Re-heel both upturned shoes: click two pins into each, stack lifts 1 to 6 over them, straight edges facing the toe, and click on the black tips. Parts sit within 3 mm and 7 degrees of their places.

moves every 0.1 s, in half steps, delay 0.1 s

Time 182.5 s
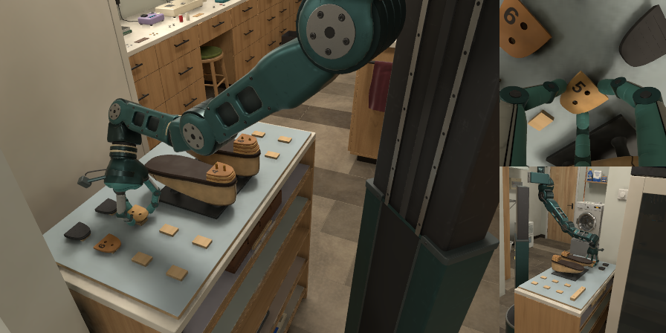C534 R422655434500600500515500599046t500468652i526515652m473516652e476586412

R500506500m515489493
R500510498m515488493
R500512498m515488493
R500512500m515488494
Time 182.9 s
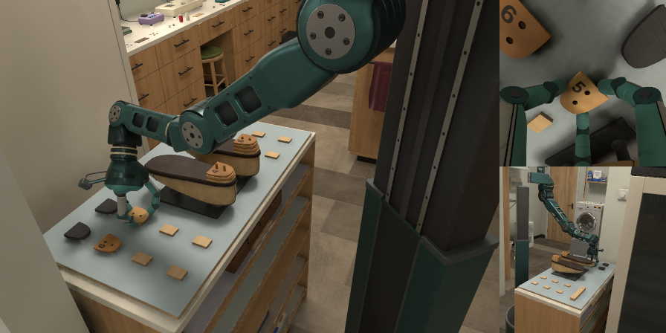C534 R422657434500600500515500599046t500468652i526515652m473516652e476586413

R500508500m514488494
Rm514488494
R500502500m515488493
Rt500513495m515488493
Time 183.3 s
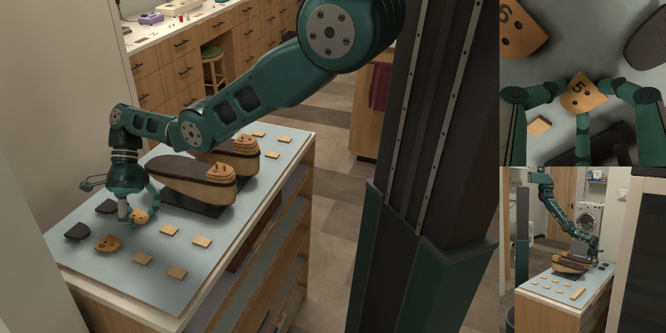C534 R422658434500600500515500599046t500468652i526515652m473516652e476585413

Rm514488494
Rm514488494
R500500500t500507498i493496498m507494497
Rt500500501i499500500m501500500
R500498500t500499500i501500500m499500500
Rt500498500i501501500m499501500
Ri502501500m499501500
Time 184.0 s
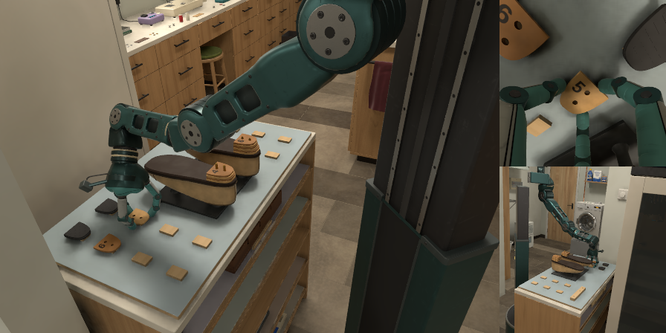C534 R422658434500600500515500599049t500467653i527516652m471517652e476585413

Rt500498500i502501500m498501500
R500498498t500494500i506504500m494503500
R500494498
R500492500i505503500
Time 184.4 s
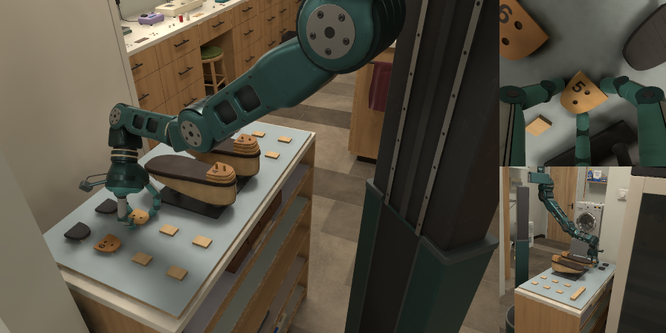C534 R422658434500600500515500599055t500464652i530517652m469518652e476585413

R500490500t500498500
R500488498
R499486496
R499486496500504500500
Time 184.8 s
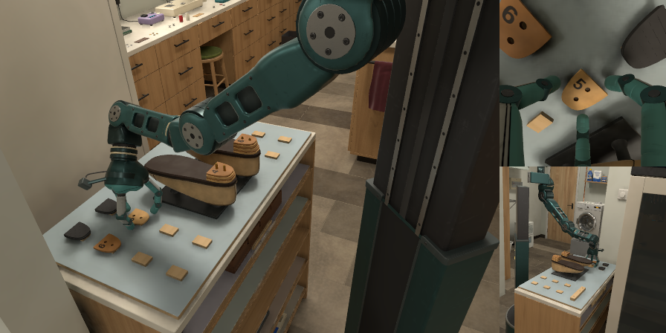C534 R422656434500600500515500599064t500459652i535520652m465520652e476586412

R498492498500508500500
R500498498500518500500
R502500500500530500500
R502500500500542500500
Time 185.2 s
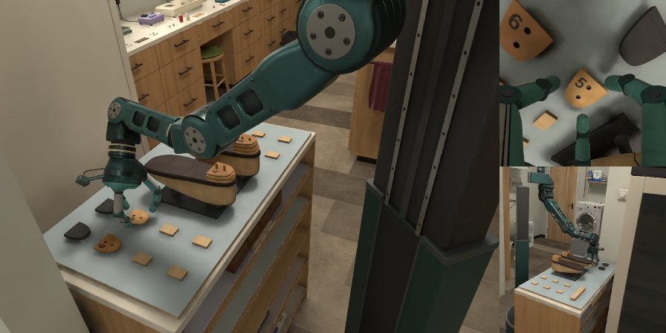C534 R421654433500600500521500598065t500459652i535520652m465520652e478588411

R500500500500552500500
R500500500500562500500
R500500500500570500500
R500500498500574500500
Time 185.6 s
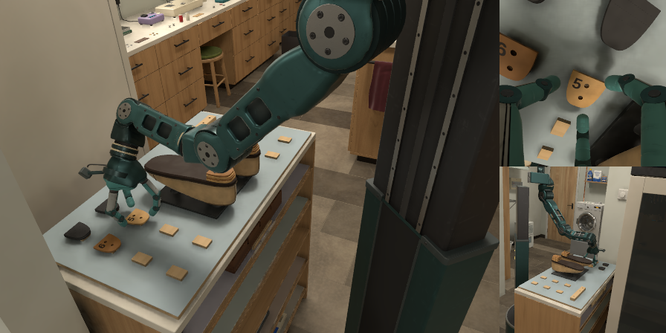C534 R421654433500600500555500583065t500459652i535520652m465520652e484595408

R500500498500578500500
R500500498500578500500
R500502498500578500500
R500502500502572500500
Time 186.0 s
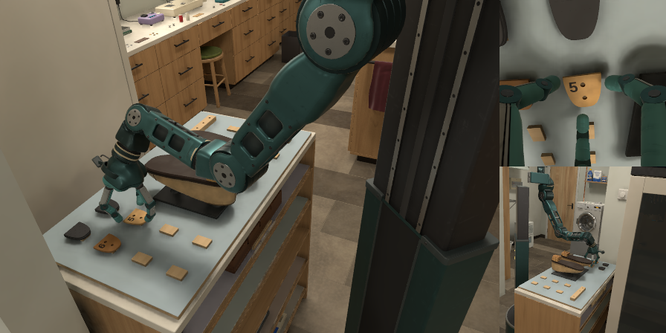C534 R421654433500600500591500541065t500459652i535520652m465520652e490602402

R500500500502566500500
R500500498500558500500
R500500498500548500500
R500500498500536500500
